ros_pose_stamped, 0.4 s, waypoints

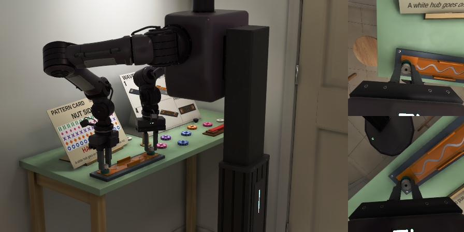R 341 -107 44, 0 0 -100, 66 76 0, 25. L 369 142 44, 0 0 -100, -6 -100 0, 25. Base. Camera -811 1548 732, 51 -82 -27, -85 -53 0
right_pose: {position: {x: 0.3410, y: -0.1068, z: 0.0444}, orientation: {x: -0.350, y: -0.937, z: -0.002, w: 0.001}}
right_gripper: {position: 0.0245}
left_pose: {position: {x: 0.3688, y: 0.1420, z: 0.0438}, orientation: {x: -1.000, y: 0.029, z: 0.001, w: 0.002}}
left_gripper: {position: 0.0246}
base: {forward: 0.0000, left: 0.0000, turn_left: 0.000}

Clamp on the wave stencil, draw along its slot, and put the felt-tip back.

right_pose: {position: {x: 0.3417, y: -0.1078, z: 0.0429}, orientation: {x: -0.725, y: -0.689, z: -0.002, w: 0.000}}
right_gripper: {position: 0.0189}
left_pose: {position: {x: 0.3698, y: 0.1422, z: 0.0436}, orientation: {x: -0.888, y: 0.459, z: 0.000, w: 0.002}}
left_gripper: {position: 0.0192}
base: {forward: 0.0006, left: -0.0003, turn_left: 0.000}
